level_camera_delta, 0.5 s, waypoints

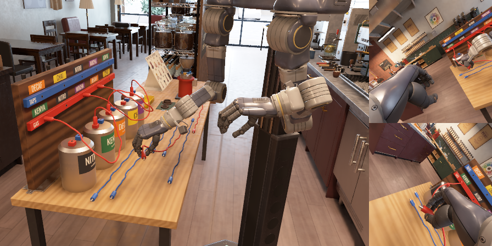R -128 550 1049, -24 97 11, -94 -20 -29, 12, tips 15 35 124, 22 62 126, 4 61 126, -13 56 123, -28 56 109. L 141 336 799, -46 88 13, 88 47 -6, 26, tips 15 -26 124, 21 -67 126, 4 -67 125, -12 -68 122, -28 -69 110. Base. Camera 734, 2 37 93, 100 -4 0

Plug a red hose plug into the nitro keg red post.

R498440495517465517489t502520493i498486495m500490496r500497499l500499500 L500500500500500500499t500500500m500499500r500499499l500500500 B500500500
